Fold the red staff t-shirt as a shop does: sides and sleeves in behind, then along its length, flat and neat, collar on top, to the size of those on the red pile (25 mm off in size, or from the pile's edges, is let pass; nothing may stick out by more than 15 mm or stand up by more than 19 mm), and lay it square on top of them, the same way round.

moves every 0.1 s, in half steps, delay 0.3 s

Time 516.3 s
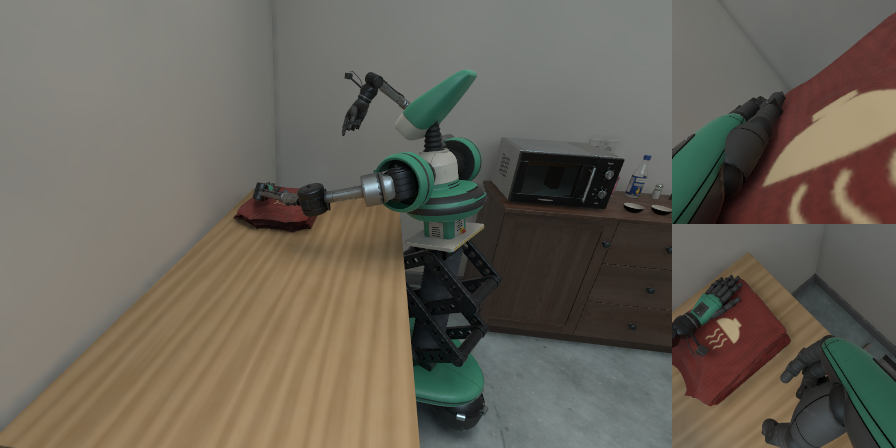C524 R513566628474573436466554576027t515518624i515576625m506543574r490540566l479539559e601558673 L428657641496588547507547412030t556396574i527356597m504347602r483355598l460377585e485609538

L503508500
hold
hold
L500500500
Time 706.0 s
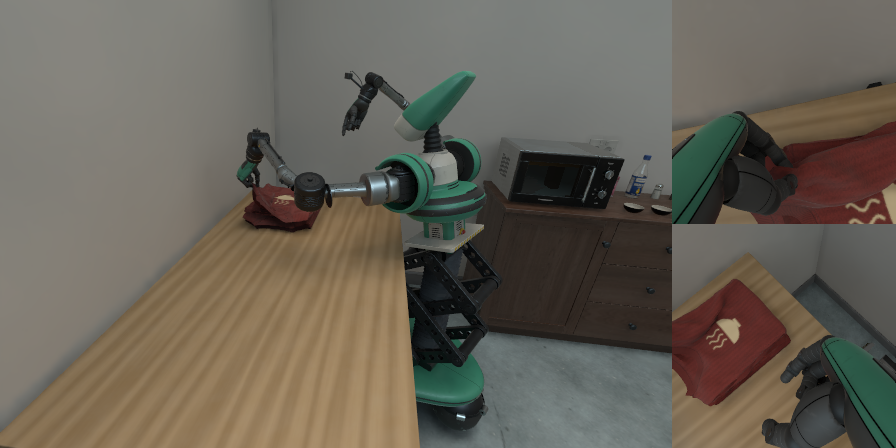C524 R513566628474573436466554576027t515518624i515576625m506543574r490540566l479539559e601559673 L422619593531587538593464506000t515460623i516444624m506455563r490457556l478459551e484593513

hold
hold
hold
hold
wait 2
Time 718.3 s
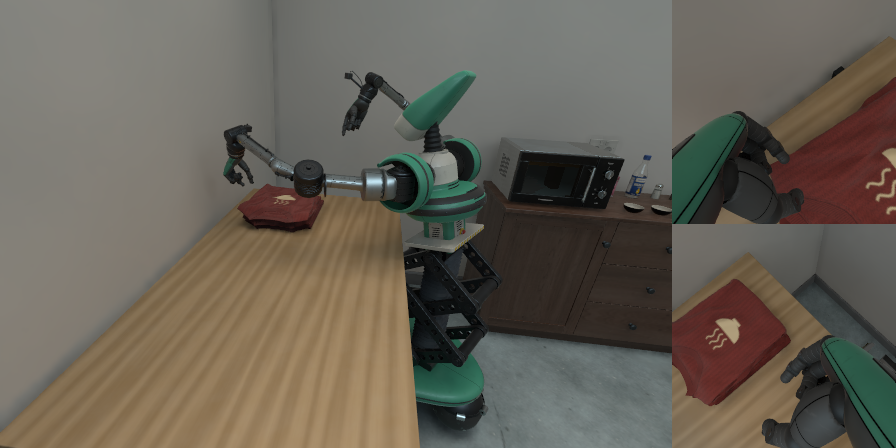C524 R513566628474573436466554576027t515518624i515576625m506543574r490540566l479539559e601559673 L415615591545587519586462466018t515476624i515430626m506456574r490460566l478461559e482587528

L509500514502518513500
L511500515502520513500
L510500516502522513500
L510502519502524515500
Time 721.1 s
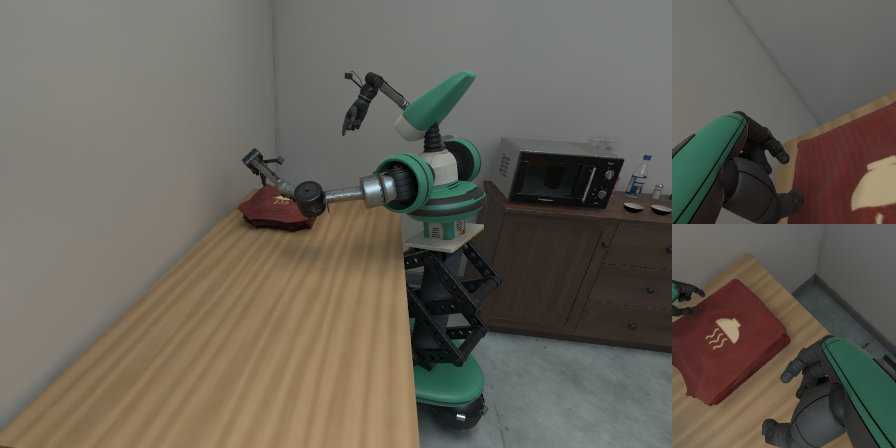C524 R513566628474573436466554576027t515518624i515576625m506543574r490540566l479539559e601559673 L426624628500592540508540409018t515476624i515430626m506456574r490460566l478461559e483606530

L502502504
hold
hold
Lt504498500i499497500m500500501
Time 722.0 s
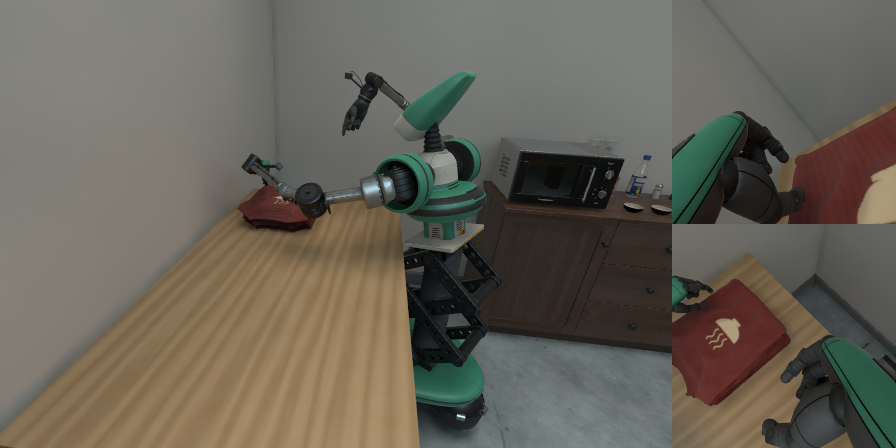C524 R513566628474573436466554576027t515518624i515576625m506543574r490540566l479539559e601559673 L427626633500588547499547412017t522473624i515425626m506457577r490460567l478461560e484608534

Lt485470476i507490491r498440477l486437487
Lt492490493i503494493l497474485
Lt494497500m500496496r500494494l501493493
L500506500r500498498l501497497
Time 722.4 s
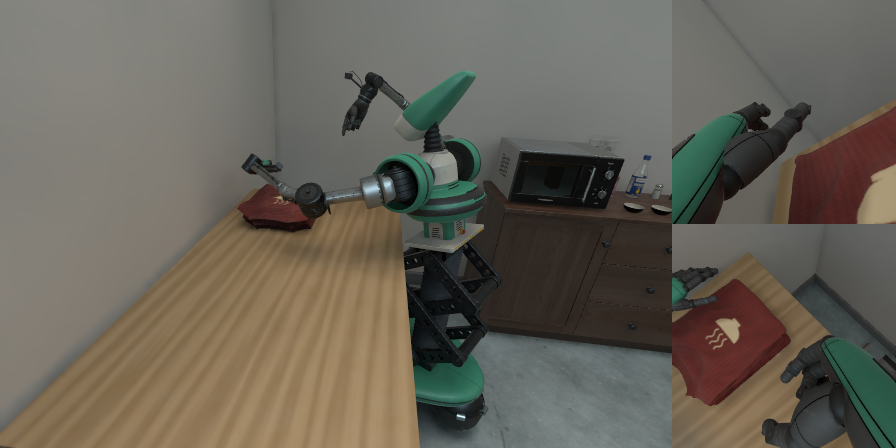C524 R513566628474573436466554576027t515518624i515576625m506543574r490540566l479539559e601559673 L427626633501588547499547412032t569409583i524363603m504361615r483377615l462406604e484608534

L500518503t497498499
L502530504m500500499
L502538504i500500501m500499499l500499499
L502546504m500500499
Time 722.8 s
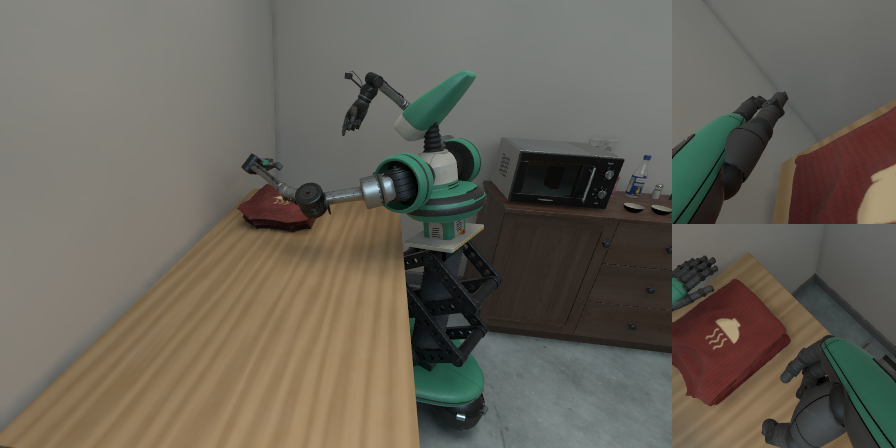C524 R513566628474573436466554576027t515518624i515576625m506543574r490540566l479539559e601559673 L427626633500588547499547412030t557397575i527357597m504346602r482355598l460378586e484608534

L500552506l500499499
L500552506m500501501l500499499e505512510
L500552506e505512510
L500550506i500500499e506514511
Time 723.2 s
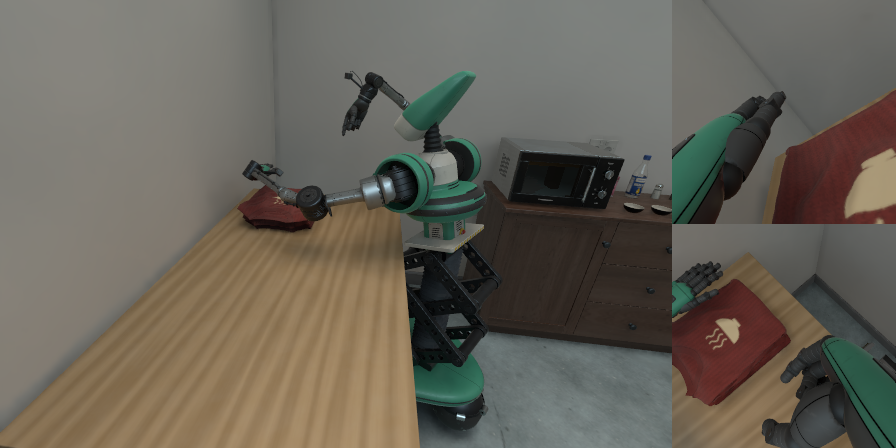C524 R513566628474573436466554576027t515518624i515576625m506543574r490540566l479539559e601559673 L427634634500588547499547412030t556396574i527357597m504346601r482355597l460376585e485612535

L502550504
L500542503
L500536503i500499500
L500524503
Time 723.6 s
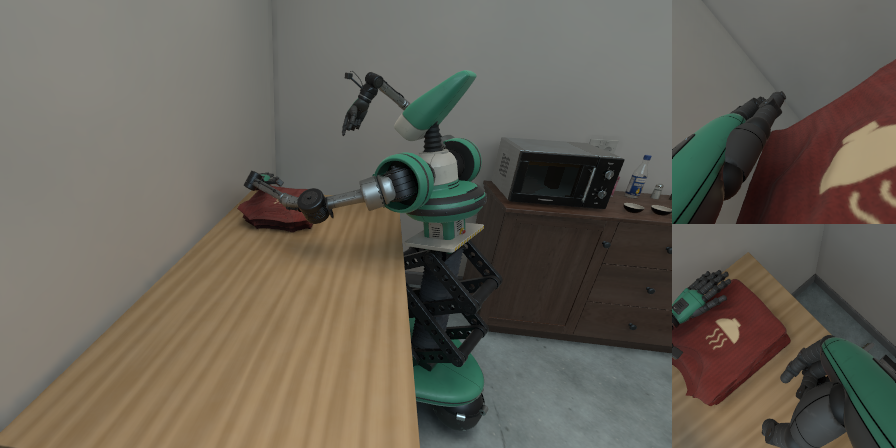C524 R513566628474573436466554576027t515518624i515576625m506543574r490540566l479539559e601559673 L427645635501588547499547412029t556396574i527357597m504346602r482355597l460376584e486615537

L502512501
hold
L500500500500502500500
hold
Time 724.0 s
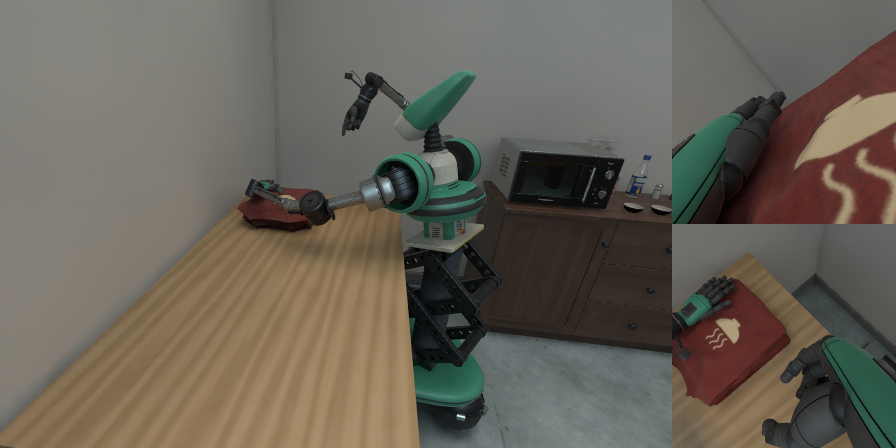C524 R513566628474573436466554576027t515518624i515576625m506543574r490540566l479539559e601559673 L427652636501588547499547412030t556396574i527356596m504346602r482355597l460376584e488617539

hold
hold
L501500498
L501506498
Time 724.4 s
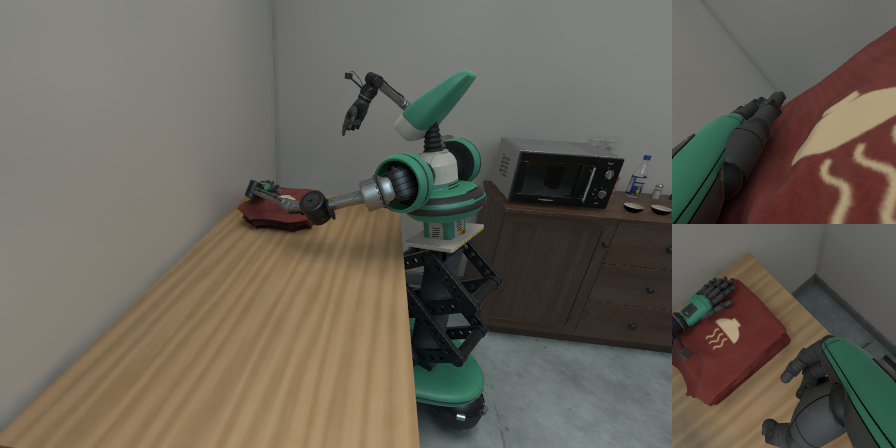C524 R513566628474573436466554576027t515518624i515576625m506543574r490540566l479539559e601559673 L427653636501588547498547412030t556396574i527356597m504346602r482355597l460376584e488617540

L502510501500498500500
L502512501
L502512501
L500510500
L500510500
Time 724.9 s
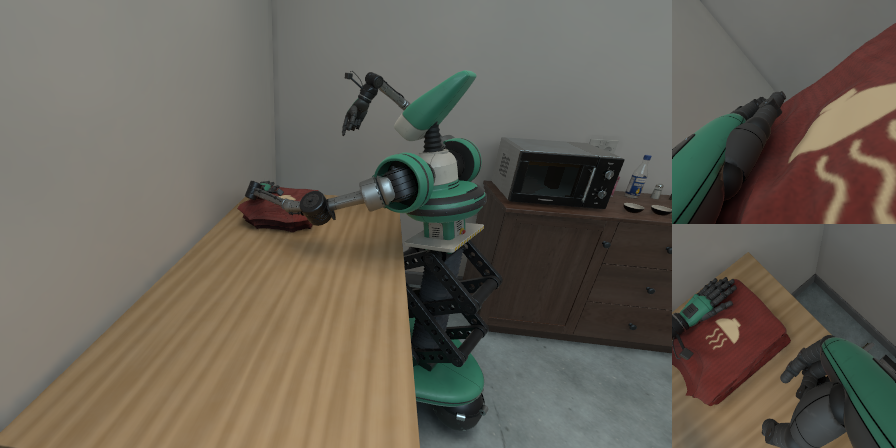C524 R513566628474573436466554576027t515518624i515576625m506543574r490540566l479539559e601559673 L427654636501588547499547412030t556396574i527356597m504346602r482355597l460376584e488618540

L498510499
L500510500
L500508500
L501506498
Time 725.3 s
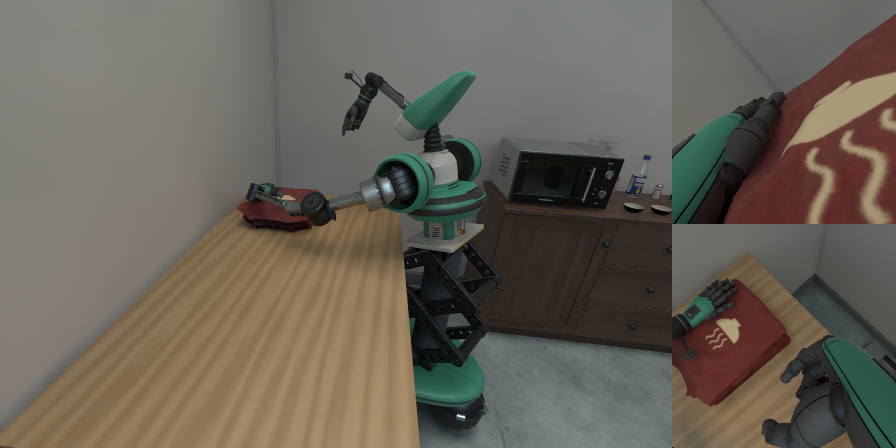C524 R513566628474573436466554576027t515518624i515576625m506543574r490540566l479539559e601559673 L427656636501588547499547412030t556396574i527356597m504346602r482355597l460376584e488619541

L501506498
L500508500
L502508501
L502506501
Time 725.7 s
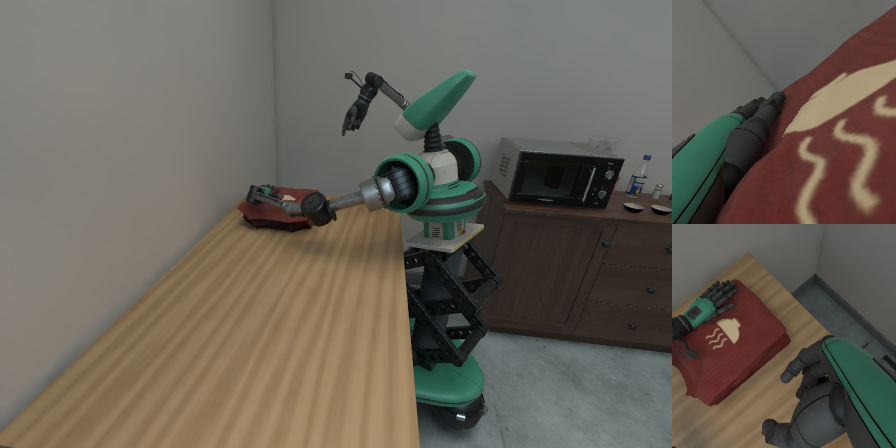C524 R513566628474573436466554576027t515518624i515576625m506543574r490540566l479539559e601559673 L427658636501588547499547412030t556396574i527356597m504346602r482355597l460376584e489619541

L500506500
hold
L500504500
hold
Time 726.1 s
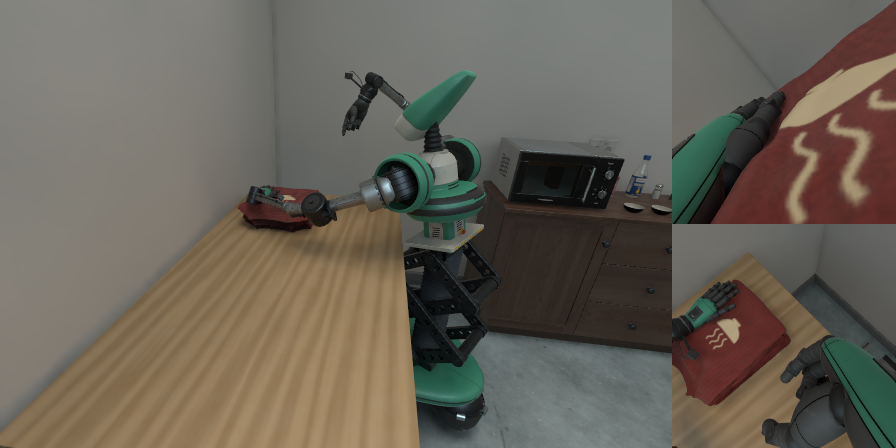C524 R513566628474573436466554576027t515518624i515576625m506543574r490540566l479539559e601559673 L427659636501588547499547412030t556396574i527356597m504346602r482355597l460376584e489619542

hold
Lm500501501
L500504500
L500508500
L500508500t500501500
L500510500
hold
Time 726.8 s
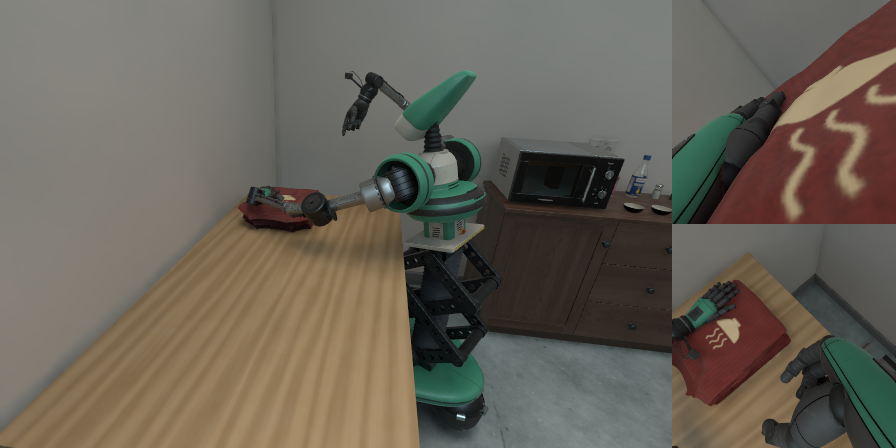C524 R513566628474573436466554576027t515518624i515576625m506543574r490540566l479539559e601559673 L427660636500588547499547412030t556396574i527356597m504346602r482355597l460376584e489619542

L500510500t500500501m500501501r500501500
L501510498t499500501i500500499
L501512498502500501500t500500501
L500512500t499500500i500501500
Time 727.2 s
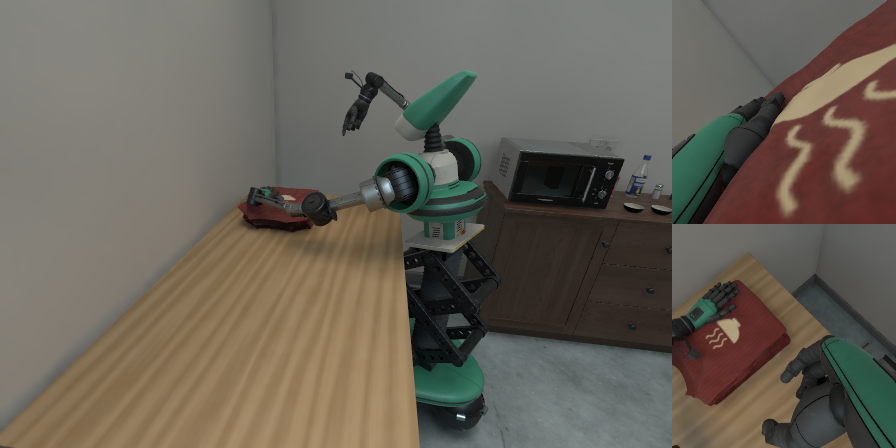C524 R513566628474573436465554576027t515518624i515576625m506543574r490540566l479539559e601559673 L427661636500588547499547412030t555397574i527356597m504346602r482355597l460376584e489619543

L500512500
hold
L500514500r500500501
Lt501500500m500502501
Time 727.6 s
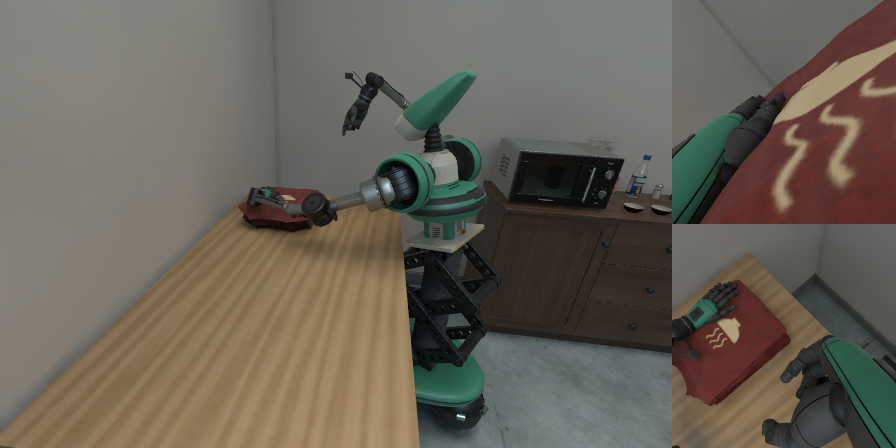C524 R513566628474573436465554576027t515518624i515576625m506543574r490540566l479539559e601559673 L427661636500588547499547412030t555396575i527356596m504346602r482356597l460376584e489620543

hold
hold
L500514500m499501502
Li500500501m499502503
Lm499502503
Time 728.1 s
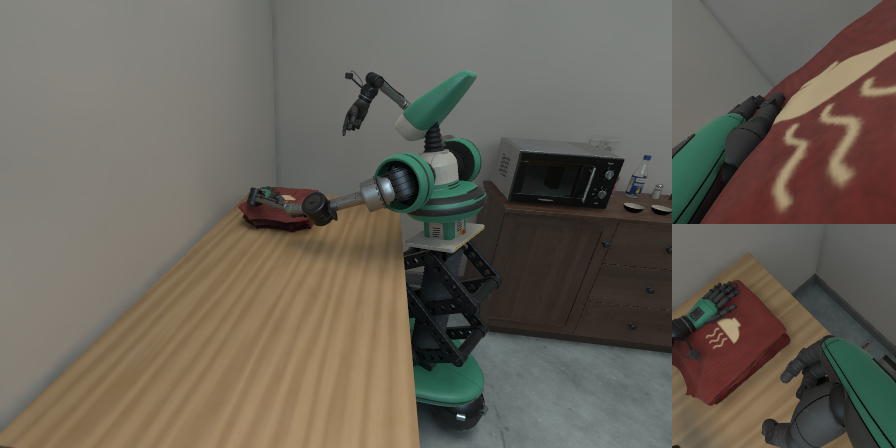C524 R513566628474573436465554576027t515518624i515576625m506543574r490540566l479539559e601559673 L427661636500589547499547412030t556396574i527357596m505347601r482355597l460376584e489620543

Lm500501502
hold
hold
Lt499499500i501501501
